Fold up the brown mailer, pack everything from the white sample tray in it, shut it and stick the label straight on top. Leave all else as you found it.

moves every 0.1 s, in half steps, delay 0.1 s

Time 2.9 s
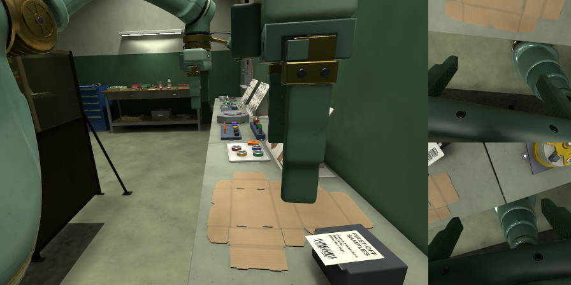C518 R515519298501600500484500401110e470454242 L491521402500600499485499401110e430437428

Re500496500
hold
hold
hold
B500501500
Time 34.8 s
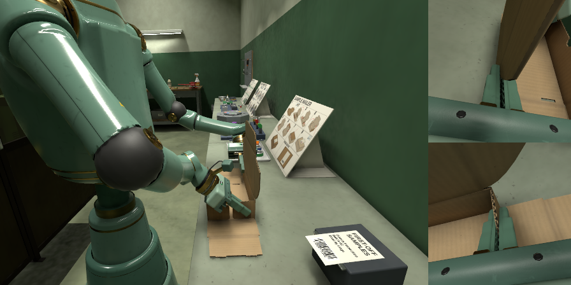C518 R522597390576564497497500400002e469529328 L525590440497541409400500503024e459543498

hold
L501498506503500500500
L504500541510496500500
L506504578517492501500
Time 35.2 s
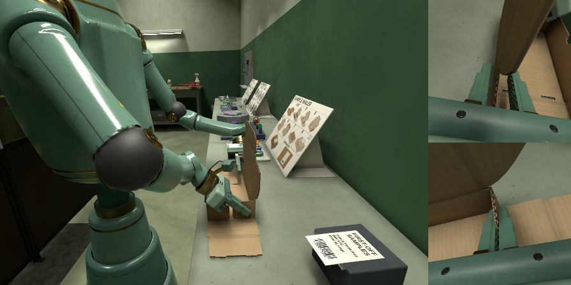C518 R522597390576564497497500400002e469529328 L525590442498542409400500503024e458543500

L507510596522492502500
L509514590524496506500
L528512555521496509500
L541510512515494509483
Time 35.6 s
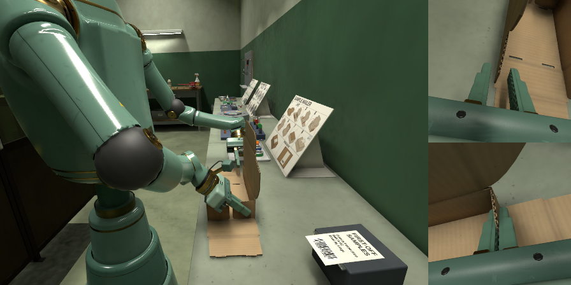C518 R522597390576564497496499400002e469529328 L527592461500556417400497498024e459539508

L520514467511492509500
L483518444510492510500
L451514455509488515500
L437508474511482519500
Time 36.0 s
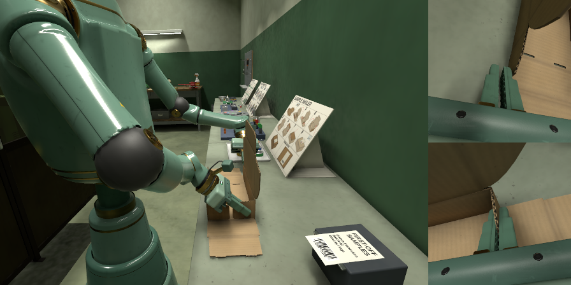C518 R522597390576564497496500400002e469529329 L528595454500563422401490491005e457541506

L438508472520476520500
L445510453531468522500
L465506437538460519500e471518485
L485502431542454515500e491520460
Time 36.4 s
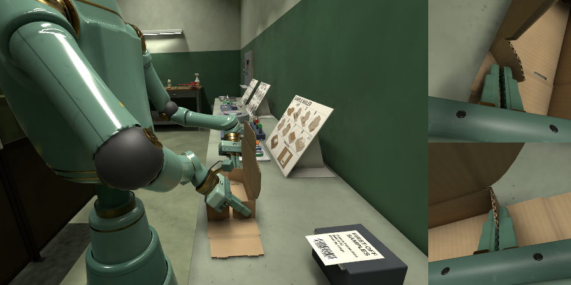C518 R522597390576564497496500400002e469529328 L516597447505576435407479468005e446545508

L511500433540446511500e509520433
L531498440537438508500
L536498457530436503500
L531498476527438501500
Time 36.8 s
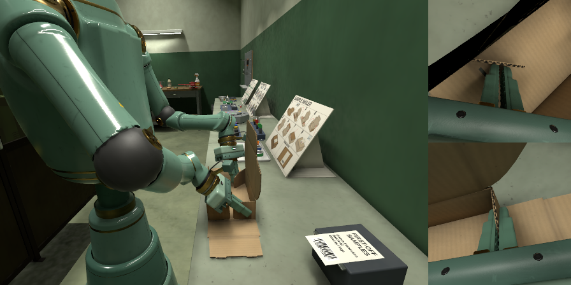C518 R522597389576565497495500400002e469529328 L518597435517590460427485434005e448548497

L519500492524442498500
R499508502 L508498496520450497500
L503500500511468499500
L502500501504488501500
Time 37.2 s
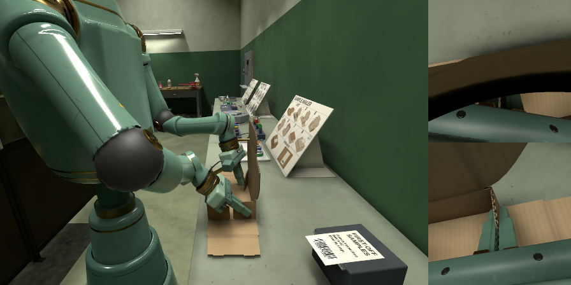C518 R522597389577564496496499400002e469529328 L522597431529595486461499408005e448550482

L500502503
hold
hold
hold
L480460510499486507500
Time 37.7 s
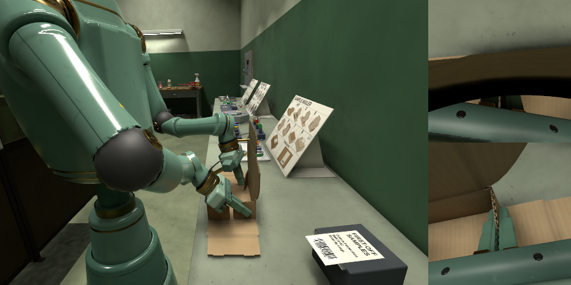C518 R522597389577564496496499400002e469529328 L522597432529595490466500406005e448550480

L454422523496470515500
L429428533495466514500
L410456542496466512500
L398478547497470510500e404510494
